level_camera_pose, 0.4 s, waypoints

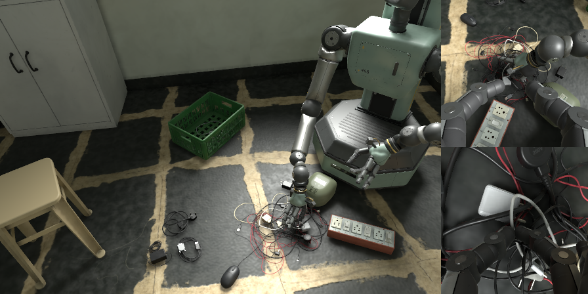R 249 1365 886, -5 89 -45, -80 -30 -51, 0, tips 0 -8 146, 23 89 140, 0 7 148, -23 78 145. L 430 993 877, -77 64 3, 5 1 100, 22, tips 0 21 145, 23 -103 129, 0 -18 146, -23 -103 129. Camera 1405, -7 69 72, 100 9 0
R562841472495589455420470449000t500500500i500500500m500500500r500500500 L607748469423564503505501600022t500500500i500500500m500500500r500500500

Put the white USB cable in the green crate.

R565841472500586448418470451000t500512495m500481491 L608748469423564503505501600021t500500499
